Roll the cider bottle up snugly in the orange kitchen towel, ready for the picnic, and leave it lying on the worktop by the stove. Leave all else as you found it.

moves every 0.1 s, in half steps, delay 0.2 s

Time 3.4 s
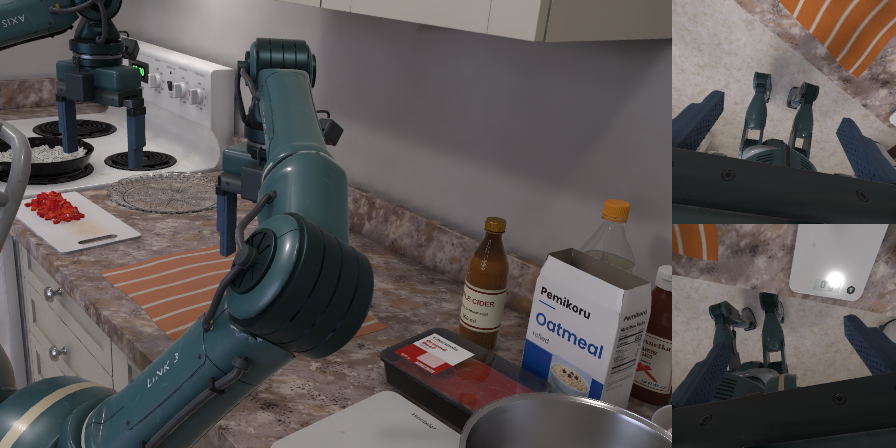C521 R486583435500600501589500455110e497555366 L421572492500600500589499455110e359545460

hold
R500496500 L500496500
R500486500e500486500 L500488500e500486500
R500474500e502472499 L500474500e500472500
R500464500e500462500 L500462500e500462500
R500454500e498458501 L500454500e503460501
R500448500e497456502 L500448500e505460502
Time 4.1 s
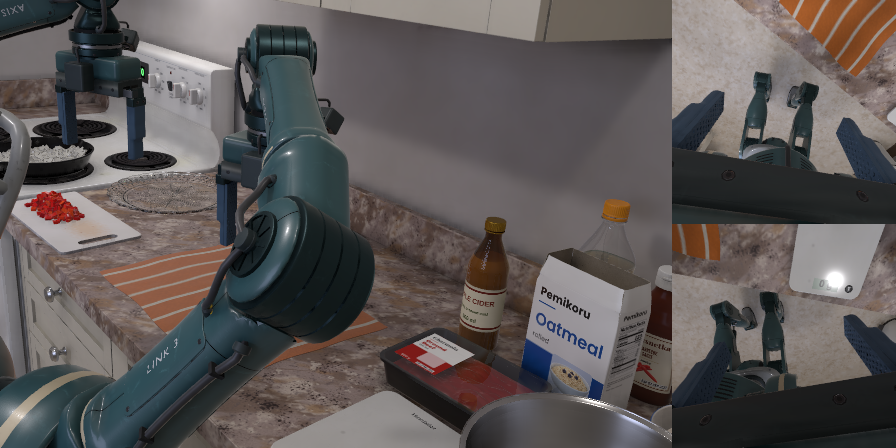C521 R486577435500600501589500455110e496550366 L421567492501600500589499455110e360540460

R500454500e498458501 L500452500e503460501
R500460500e500460500 L500460500e500460500
R500462500e500460500 L500462500e500460500
R500460500e500460500 L500460500e500460500
R500458500e500460500 L500460500e500460500
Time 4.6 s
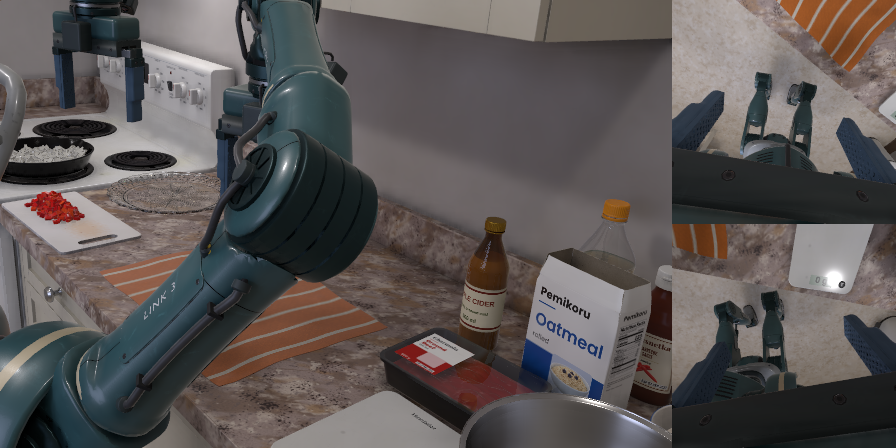C521 R486565435500600501589500455110e496538366 L421554493500600500589499455110e360529461

R500460500e500460500 L500462500e500460500
R500462500e500460500 L500462500e500460500
R500462500e500462500 L500460500e500460500
R500462500e500460500 L500460500e500460500
R500464500e502462499 L500464500e500460500
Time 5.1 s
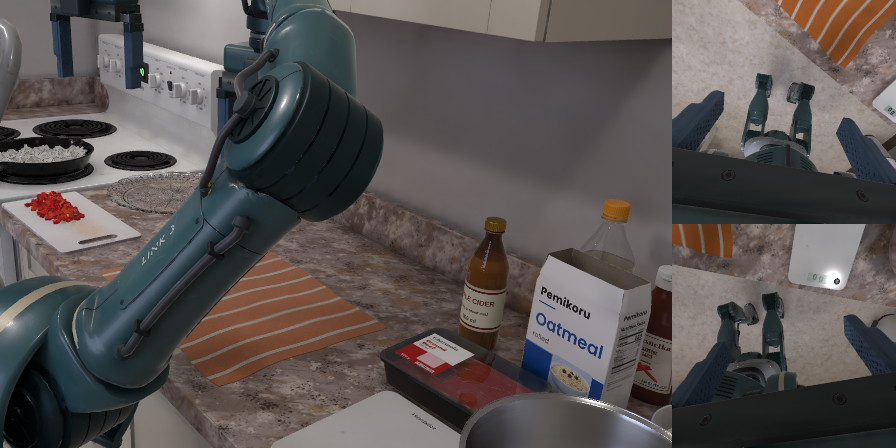C521 R486553435500600501589500455110e496527366 L421543493500600500589499455110e360517461

R500462500e502460499 L500464500e497460499
R500468500e503462498 L500468500e496460500
R500480500e503472498 L500480500e496468500
L500492500e497484499
hold
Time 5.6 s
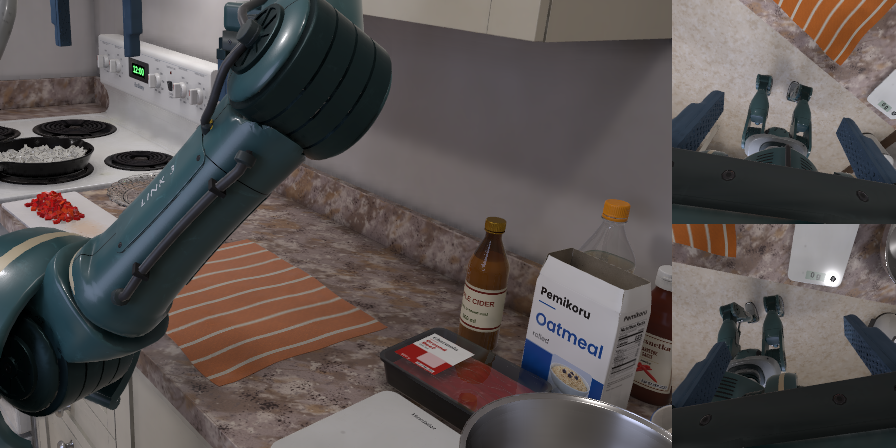C521 R486545435500600501589500455110e497517366 L421534492500600500589499455110e359507461

hold
hold
hold
B500500497
B501501488
B502501477
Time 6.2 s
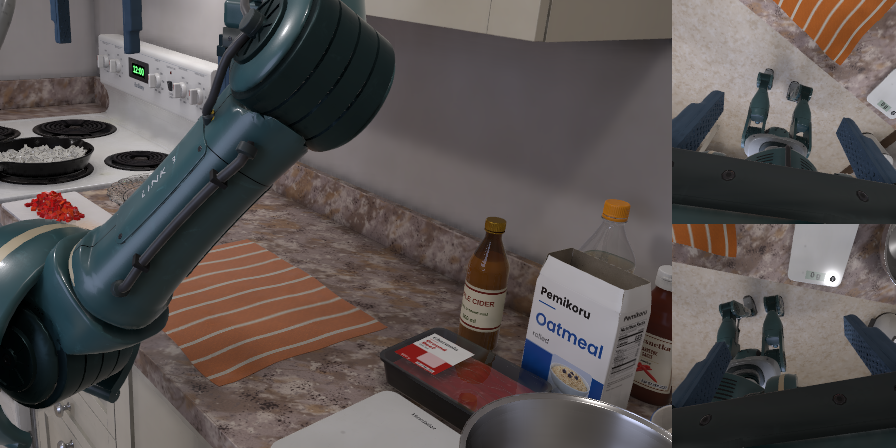C521 R486545435500600501589500455110e497517365 L421534492500600500589499454110e359506461

B503502466
B504502456
B504503446
B505503438
B506503433
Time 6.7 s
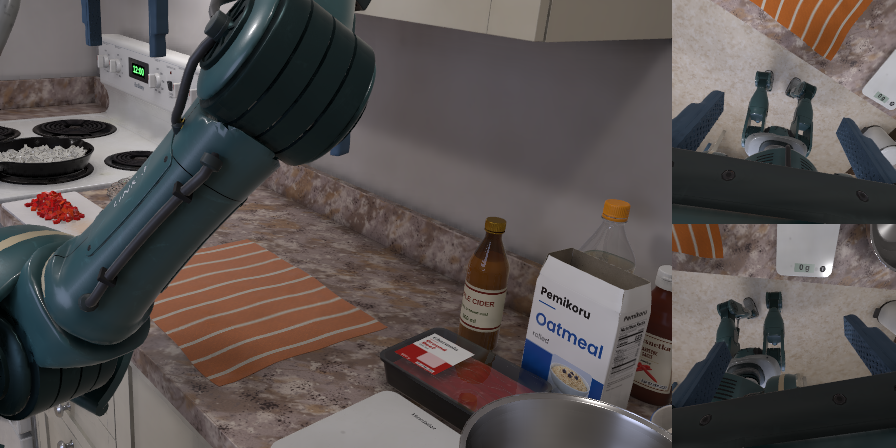C521 R491545423500600501582500442110e491517352 L435534489500600499581499442110e369506466

B506504428
B506504425
B506504423
B506504425
B506504427
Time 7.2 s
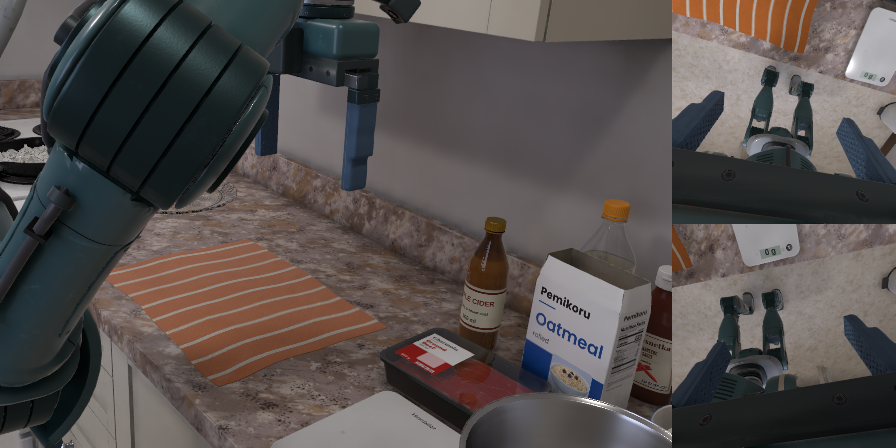C521 R495545398500600501562500422110e476517330 L460534477500600499562500422110e391506474

B506503431
B505503436
B504503445
B504502453
B504502462
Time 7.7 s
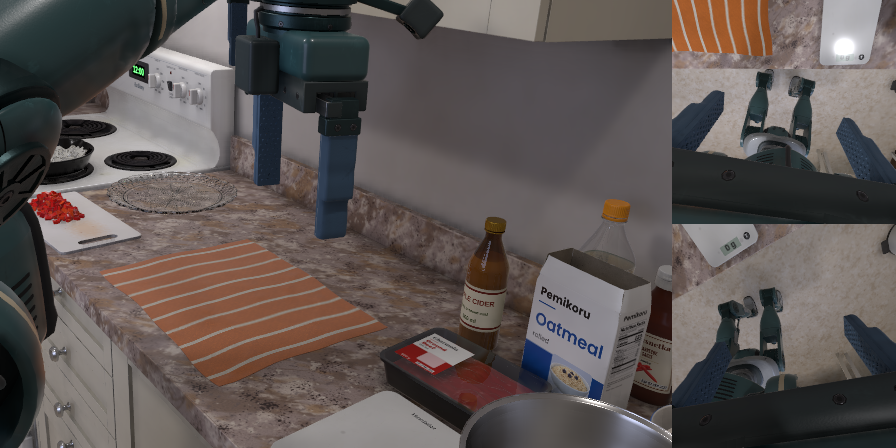C521 R493545375501600501541500409110e457517314 L479534460500600500540500409110e411506475

B502502472
B501501484
hold
hold
hold
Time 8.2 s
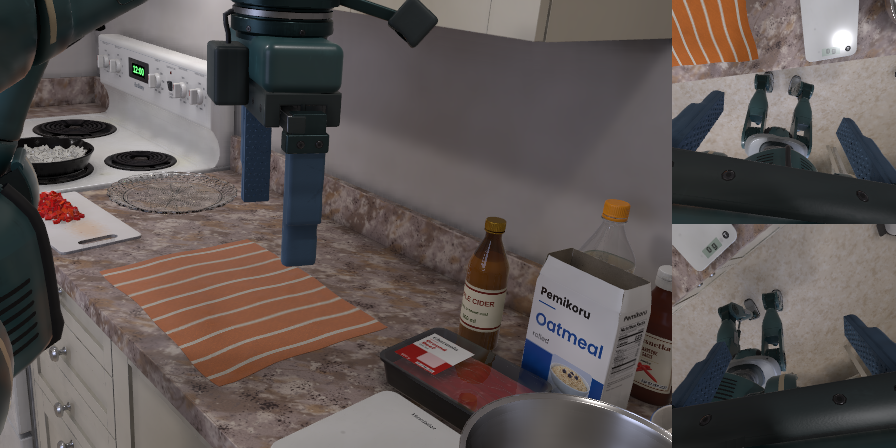C521 R491544367501600501532500405110e450517310 L485534453500600500532500405110e418506474

hold
hold
L512516509502500495500e500504516
L528534521505500488500e501508534
L542550534506500483500e504516553
L554562543507500476500e509524566
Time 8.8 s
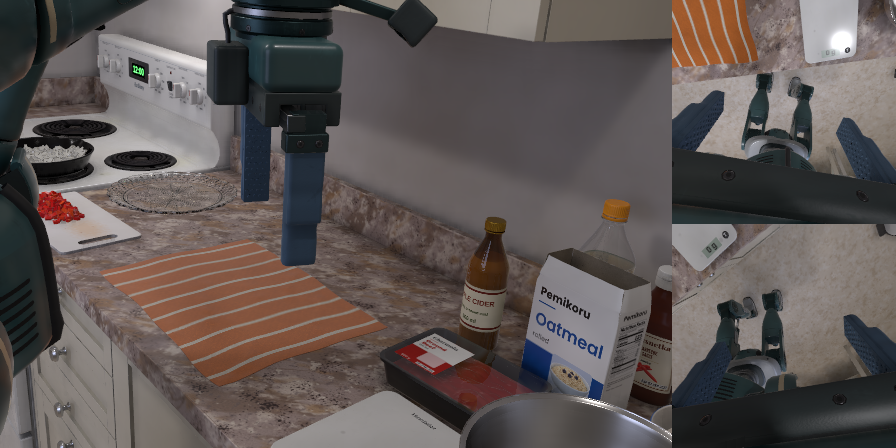C521 R491545367501600501532500405110e450517310 L487536455503600501532500405110e419507477

L559568545508500473500e513534573
L559568545511500474500e515538569
L559568545511500474500
L559568545508500473500
L556566544508500473500
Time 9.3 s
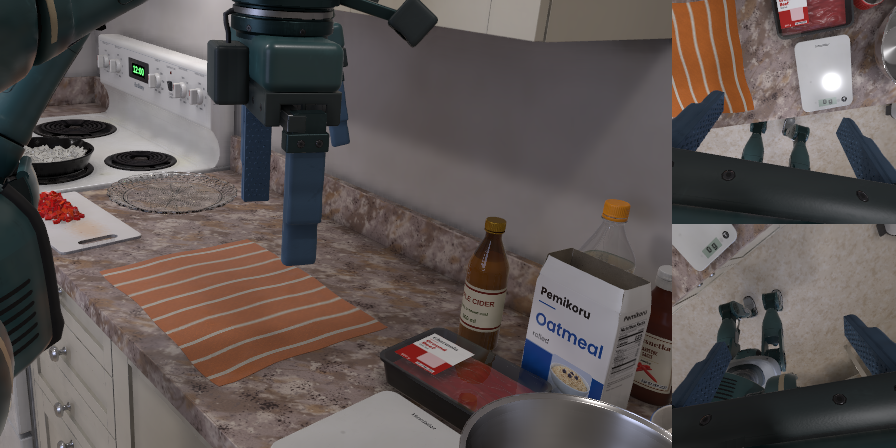C521 R491544367501600500532500405110e450517310 L502554467525596509532500405110e422516495

L557568546509500475500
L557568546509500475500
L557566546510500472500e515536535
L556566547510500472500e522550543
L557568549509500475500e524550535
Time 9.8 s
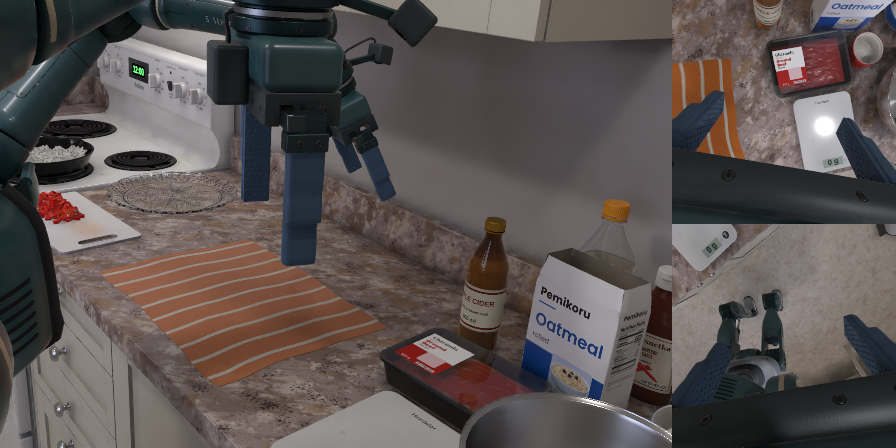C521 R491545367501600500532500405110e450517310 L518573479548586517532500405110e425523503

L557566546509500475500e525552529
L556564544511500474500e527562533
L556564544510500472500e527564528
L557566546508500473500e528570526
L556566547509498475500e529576523
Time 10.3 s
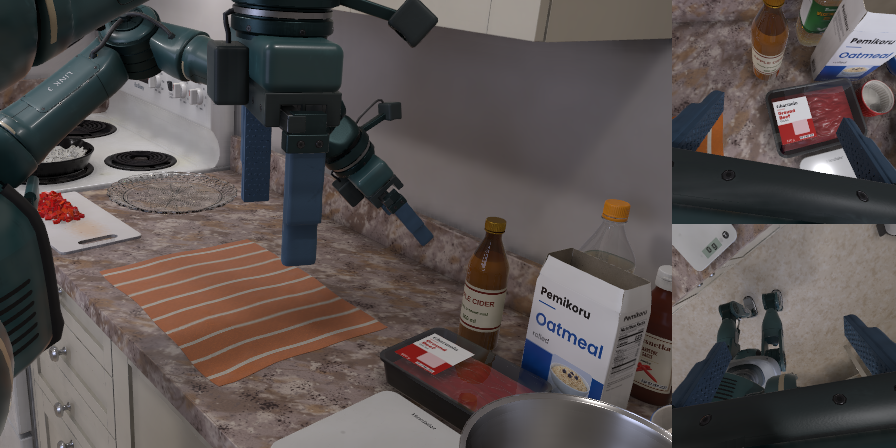C521 R491544367501600500532500405110e450517310 L534591492568569523532500405110e432539512

L556562547509498475500
L545550539508498477500
L531536526506500483500
L517520514
hold
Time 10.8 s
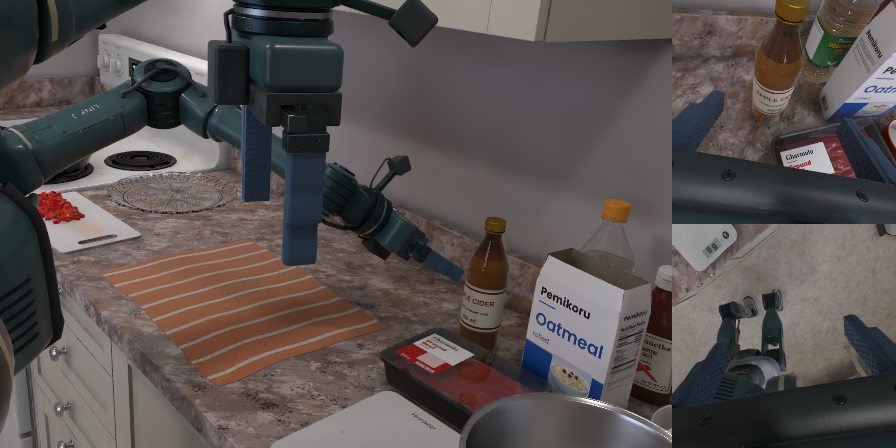C521 R491545367501600500532500405110e450517310 L548607503581551528533500405110e439556516

hold
hold
L519518514
L541538525500498500485
L558550527
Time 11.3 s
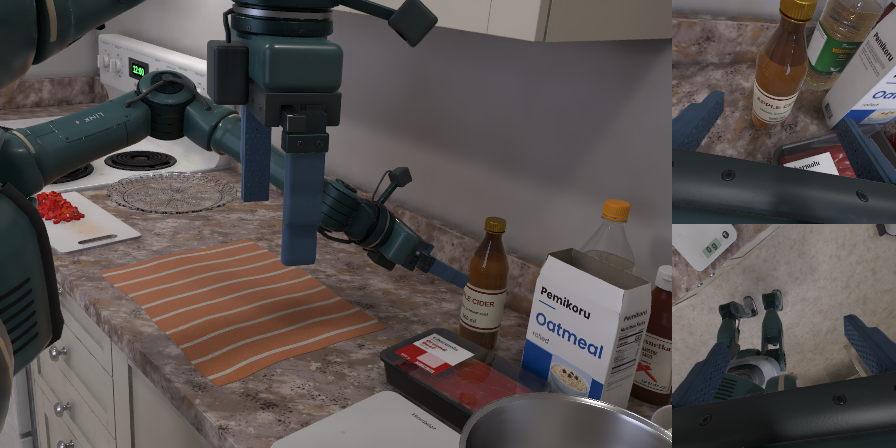C521 R491544367501600500532500405110e450517310 L551610505583549529533500405110e440558515

L567546527
L564540524
L557534521499500498487
L542524513
L524514507
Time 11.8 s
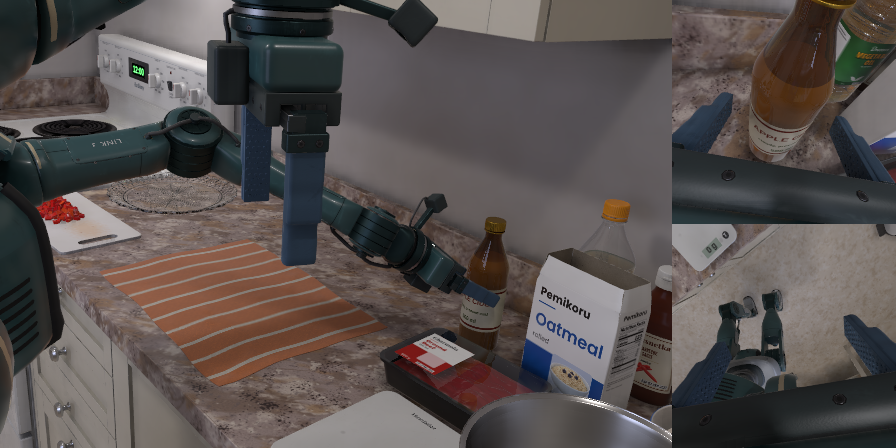C521 R491544367501600500532500405110e450517310 L567622512582549529533500406086e452571504

L511504503
L504500503
hold
L500502500500500500460
L500500500500500500460
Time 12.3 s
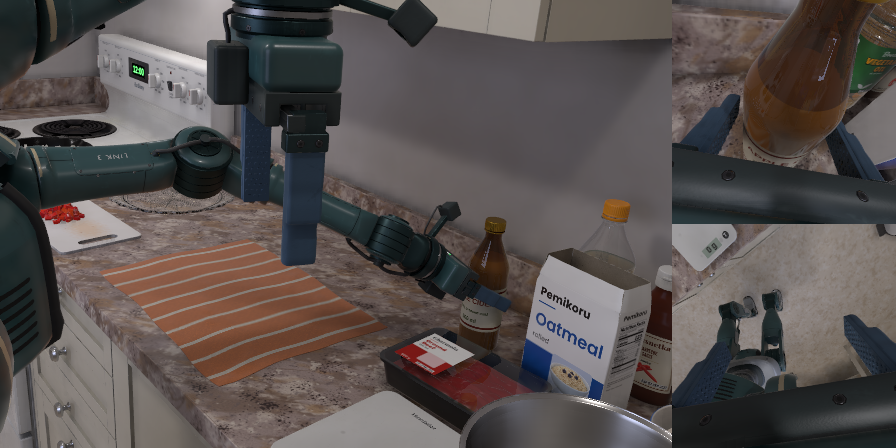C521 R491544367501600500532500405110e450517310 L571624513582549529533500406082e454574500

L500500500500500500460
L500500500502500499460
L501500497500502500490
L500500500500500500490
L500500500500500500490
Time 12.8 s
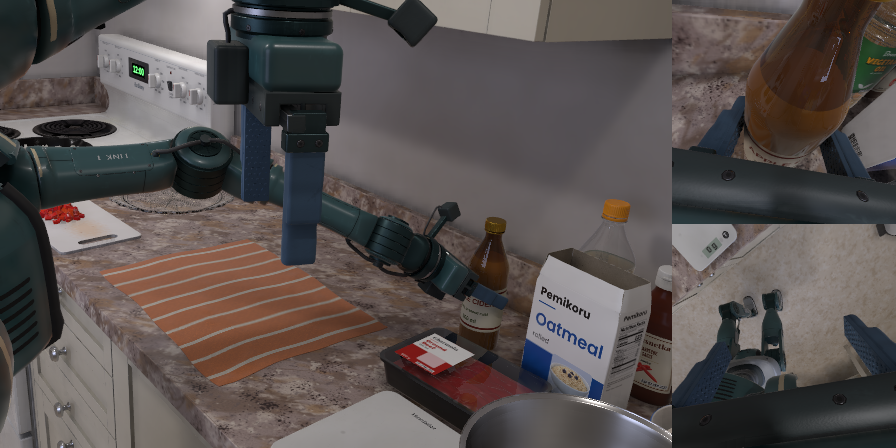C521 R491544367501600500532500405110e450517310 L571624513583548529533500406065e454574500

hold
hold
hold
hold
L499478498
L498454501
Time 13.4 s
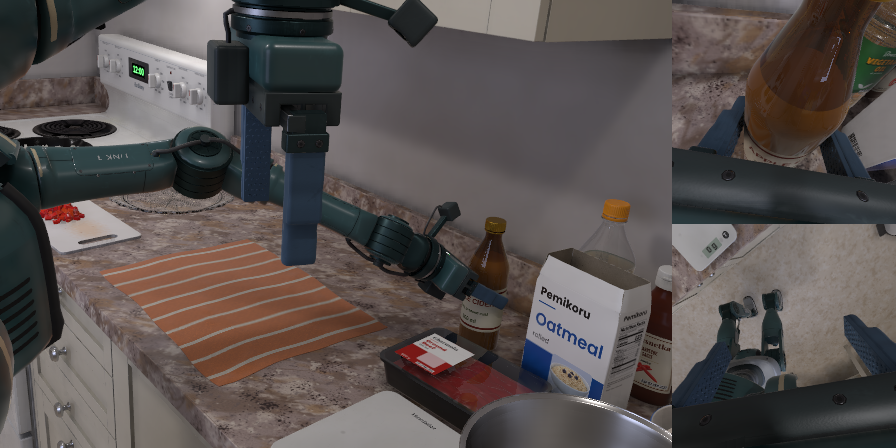C521 R491545367501600500532500405110e450517310 L571624513583548529533499406065e454574500

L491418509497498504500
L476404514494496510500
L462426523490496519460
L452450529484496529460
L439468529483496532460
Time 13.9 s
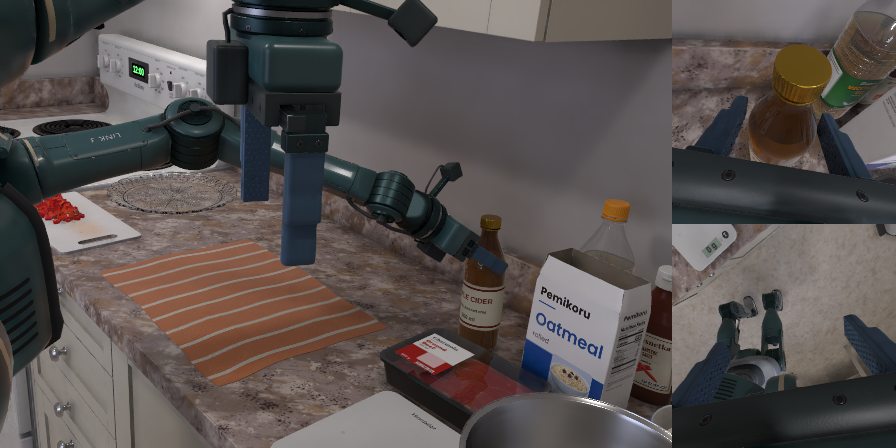C521 R491544367501600500532500405110e450517310 L566606516578556528535498406066e450561504

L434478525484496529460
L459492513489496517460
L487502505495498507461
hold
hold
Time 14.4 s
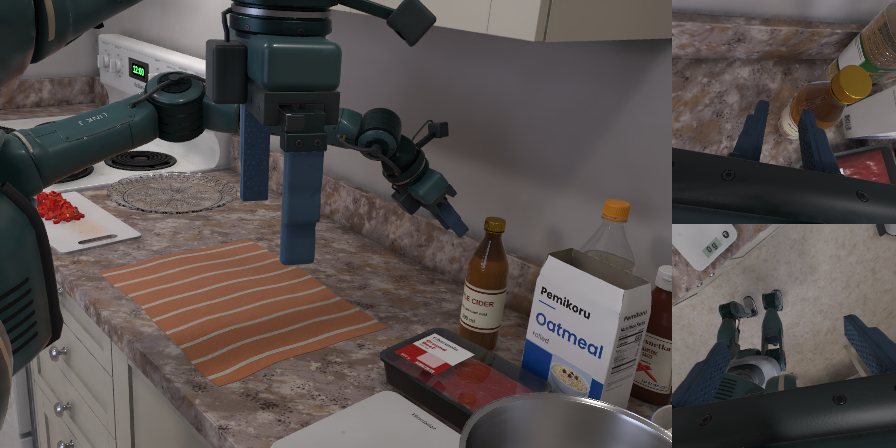C521 R491544367501600500532500405110e450517310 L554601521564573523539495408021e444556510

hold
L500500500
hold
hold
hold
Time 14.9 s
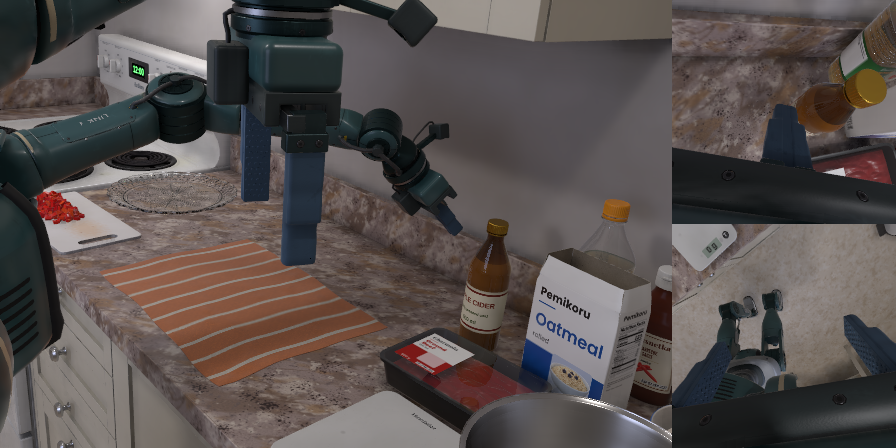C521 R491545367501600500532500405110e450517310 L554601521564573523539495408000e445556510

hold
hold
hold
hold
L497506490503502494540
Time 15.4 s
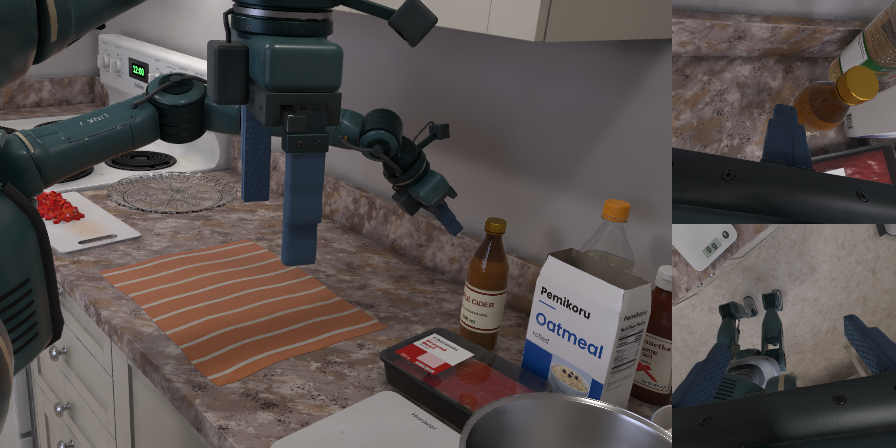C521 R491545367501600500532500405110e450517310 L554601521564574523539495408000e445556510

L490514478508502489540
L484520468509502483540
L483528457512504480540e478498522
L480532452512506477540e481514524
L482532451512506477540e488522520
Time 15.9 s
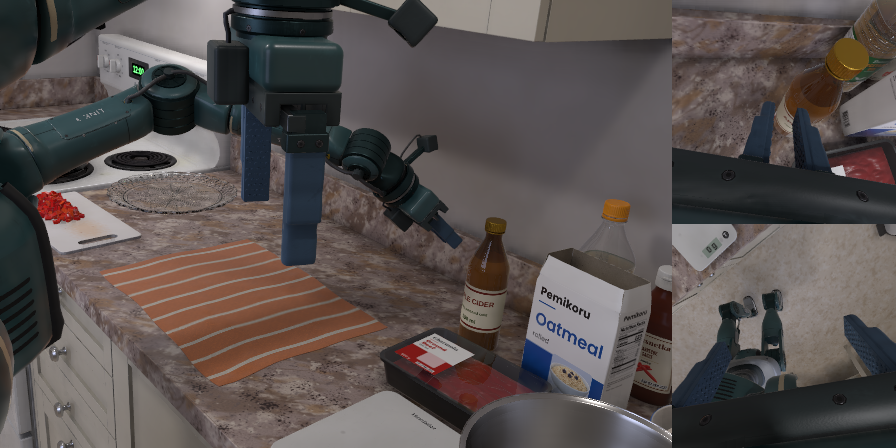C521 R491545367501600500532500405110e450517310 L552605514573563527536497407028e440554514

L486522462510504481540e493518513
L490514474507502484540
L494508485504500491540
L500502496501500497540
L500500500500500500537
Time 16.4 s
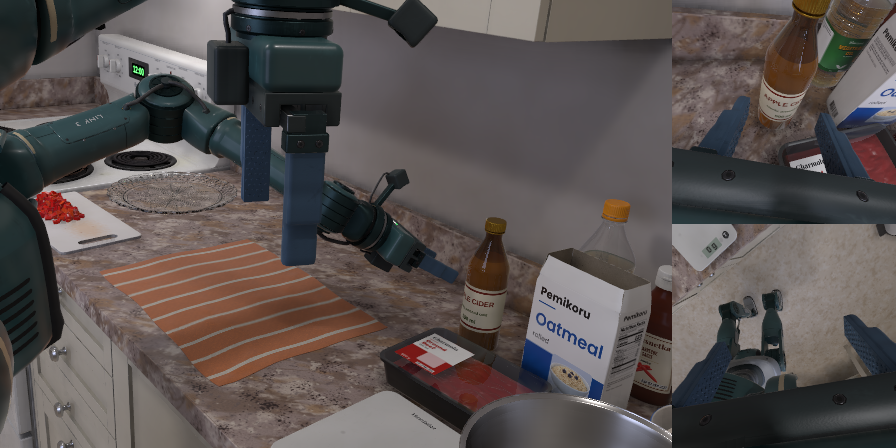C521 R491545367501600500532500405110e450517310 L548611505583548529533500406073e438559517

hold
hold
hold
L524514510
L549530519500500500485
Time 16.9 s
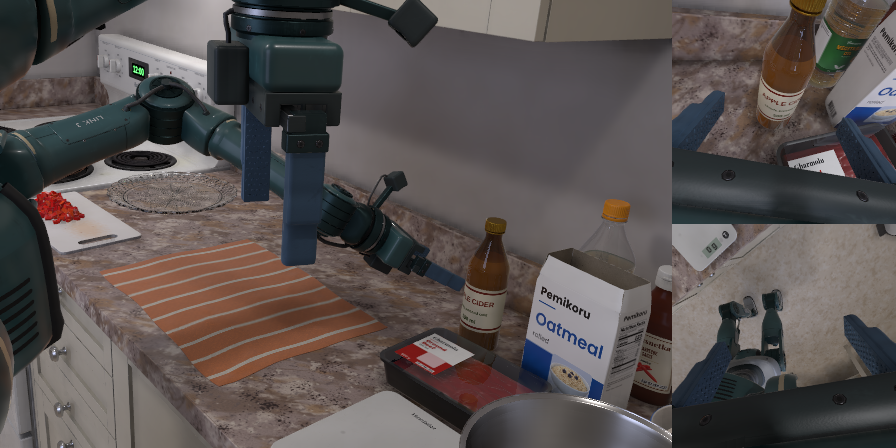C521 R491545367501600500532500405110e450517310 L548611505583548529533500406110e438559517

L565540519
L572542522500500500477
L566538520
L556532519
L540524514
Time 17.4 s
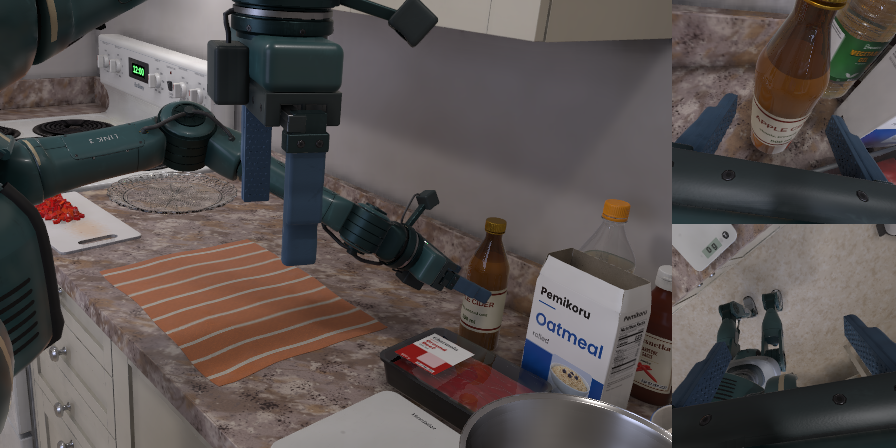C521 R491545367501600500532500405110e450517310 L564621510582549529534500406082e450569507

L523514508
L511504503
hold
hold
L500500500500500500460
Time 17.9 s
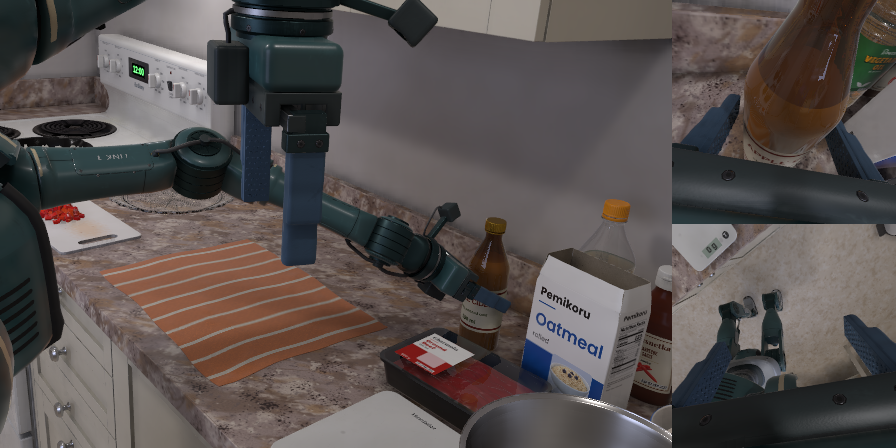C521 R491544367501600500532500405110e450517310 L571624512582549529533500406082e454574501

L500500500500500500460
L500500500500500500460
L500500500500500500460
L502500499500502500490
L502500499500502500490
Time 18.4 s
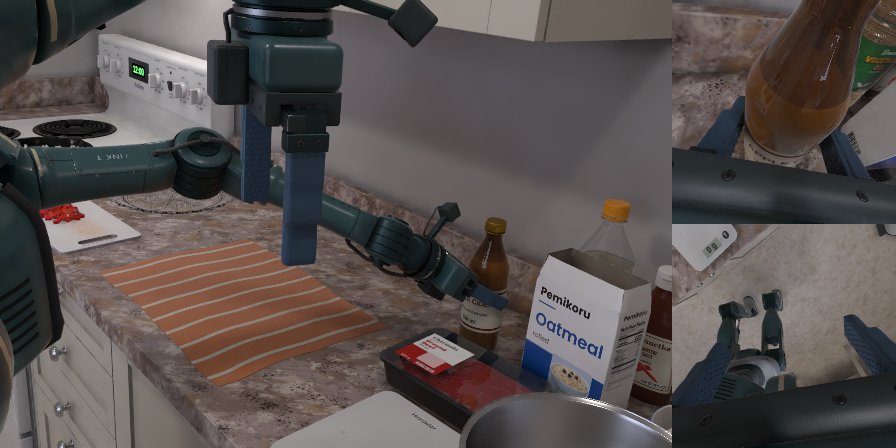C521 R491544367501600500532500405110e450517310 L570624513582549529534500406065e454574501

L500500500500500500490
hold
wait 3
L500480500
L498454501
L490420508497498504500
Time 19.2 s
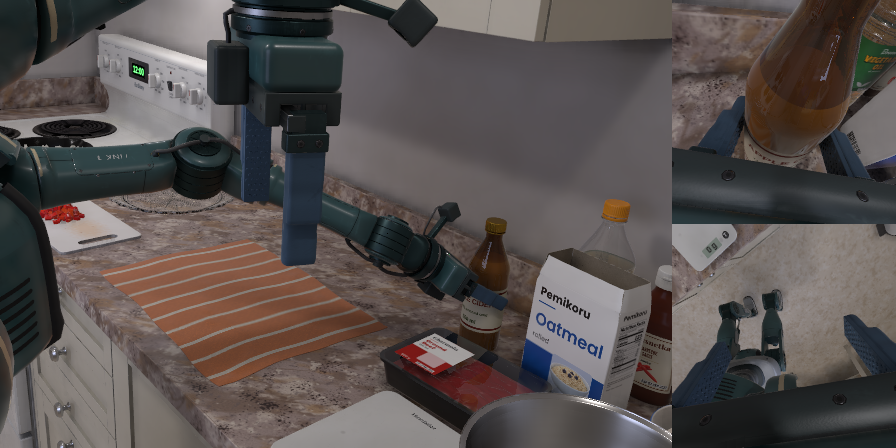C521 R491545367501600500532500405110e450517310 L570624513582549529533500406065e454574501

L477400513494496510500
L462412521490496519500
L449434528487496526500
L440454531483494528500
L435468527483494528500
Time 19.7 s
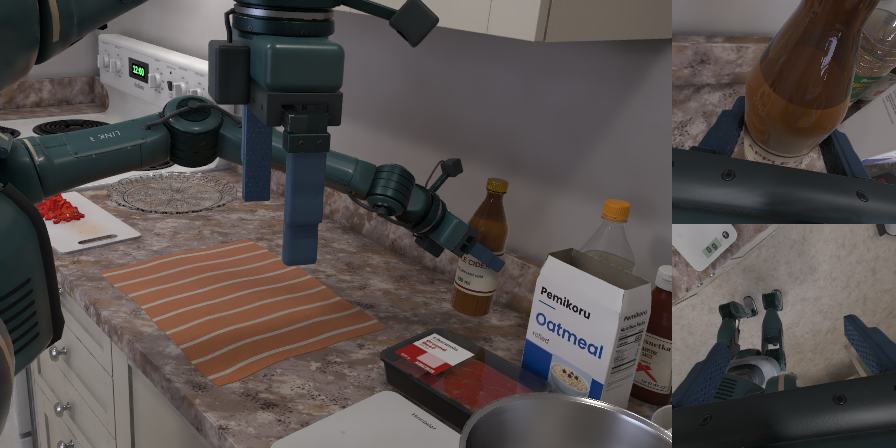C521 R491545367501600500532500405110e450517310 L564606516574561527535498407065e448560506

L424484524484494529500
L411498524484494529500
L403512524484494529500
L399522524484494529500
L398524522484494529500
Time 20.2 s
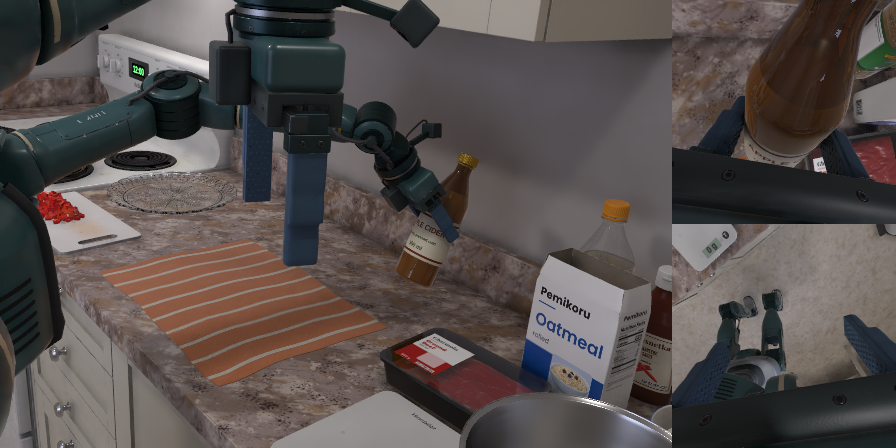C521 R492545367500600500532500405110e450517310 L543603523553583519542495409065e438555516

L398524522484494529500e453496535
L398522522482494530500e453498531
L397522520482494530500e455504530
L395524521484494529500e455508530
L395522521484494529500e455508527
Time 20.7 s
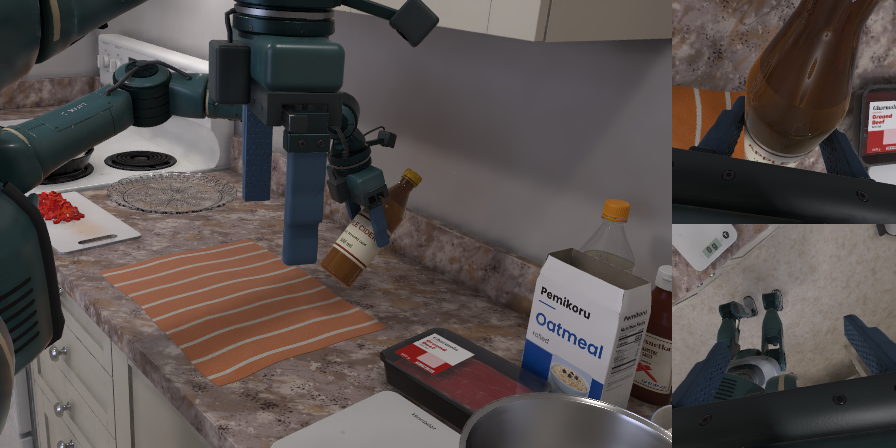C521 R491545367500600500532500405110e450517310 L515611529526596507548493412065e425555526

L397520520482494530500e458510523
L399520520482494530500e459512521
L397522520485494531500e460510518
L397520520485494531500
L397518520483494532500
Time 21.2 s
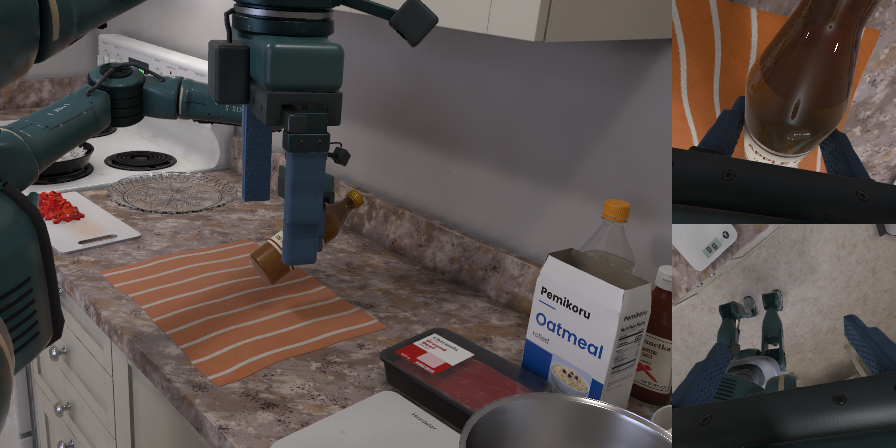C521 R491545367501600500532500405110e450517310 L487619535498600492554494416065e413558532

L401518520482494530500
L418516518487494526500
L441510512492496518500
L468502504494498510500
hold
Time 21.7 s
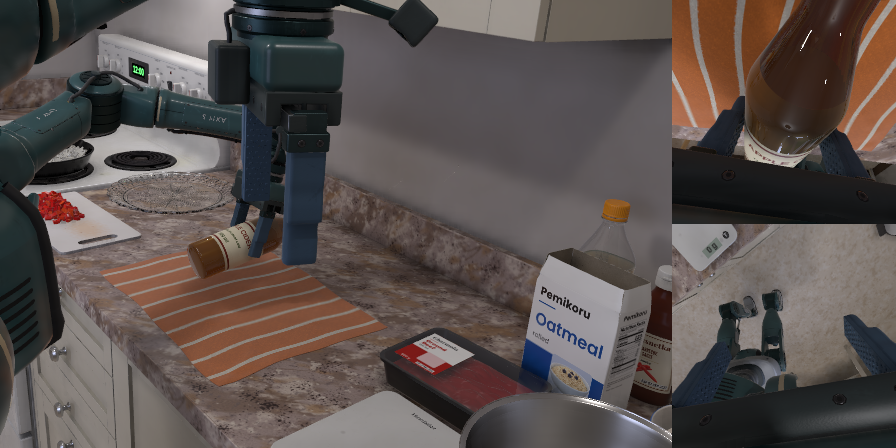C521 R491544368501600500532500405110e450517310 L462624540474594478560497420065e404563536

L499494498501500502500
L500494500501500502500
L500498500
L499514498496500505500
L499532498494498510500
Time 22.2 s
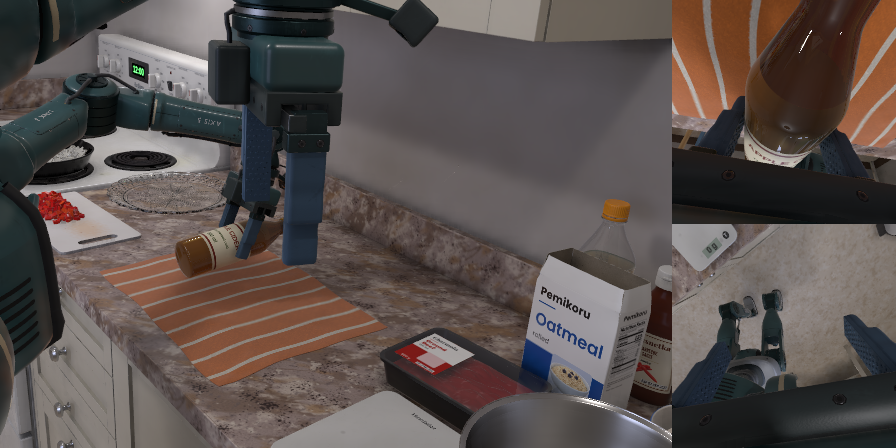C521 R491545367501600500532500405110e450517310 L460625540471593476560498420065e404563536

L497552499494496515500
L496562497493498516500e541524491
L496550497494500510500e530518492
L499530498e514512497
L500516500e506508499
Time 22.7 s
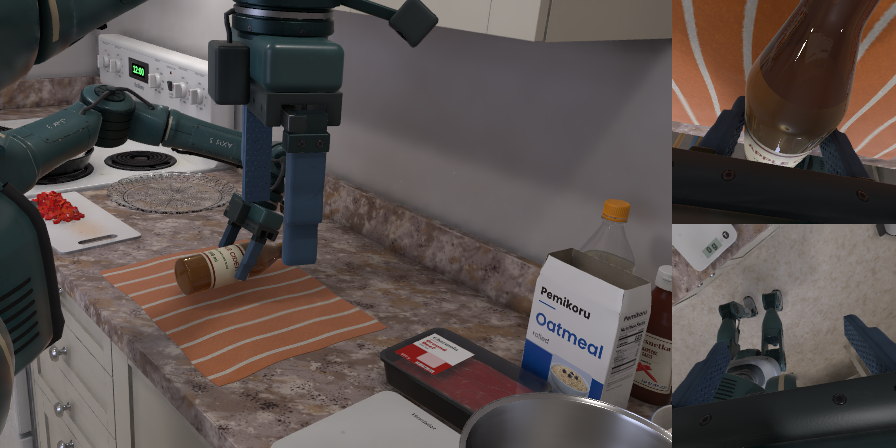C521 R491545367501600500532500405110e450517310 L459638540462588471561500421065e412569534

L500508500e506504499
Le502500499
hold
L500502500
hold
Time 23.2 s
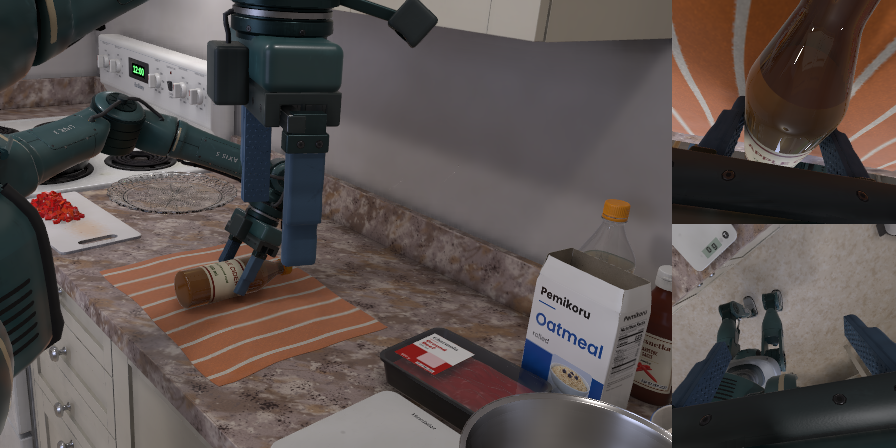C521 R491545367501600500532500405110e450517310 L459642540461587470561500421065e414570534

L500496500500500500500
hold
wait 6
L500496500500500500523
L500500500
hold
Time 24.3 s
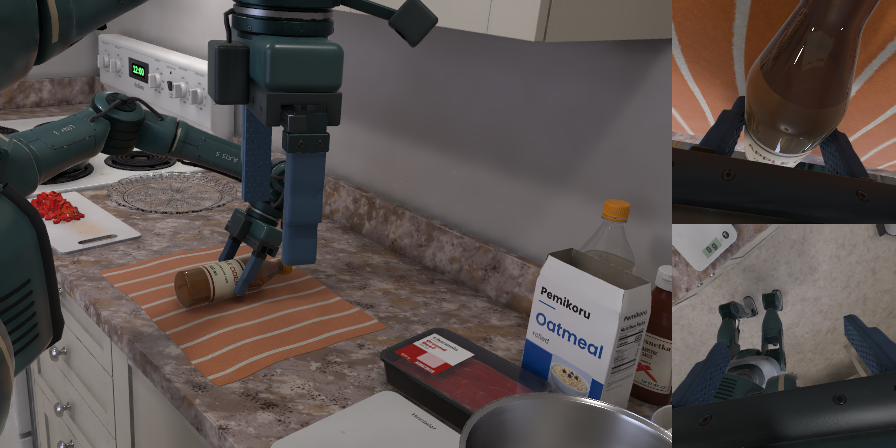C521 R491545367501600500532500405110e450517310 L459642540461587470561500421065e413570534

hold
hold
hold
hold
L500490500504500495500
L503474501509500488500e467494511
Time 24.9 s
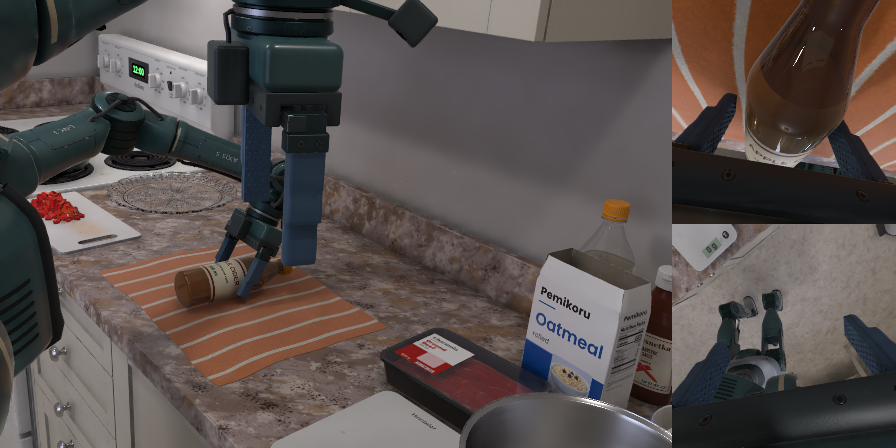C521 R491545367501600500532500405110e450517310 L459642540461587470561500421088e413570534

L504450503514498481500e444488515
L506426506519498476460e436476513
L512422500520494475460e445472508
L518438488519486480460
L522464474514476488461
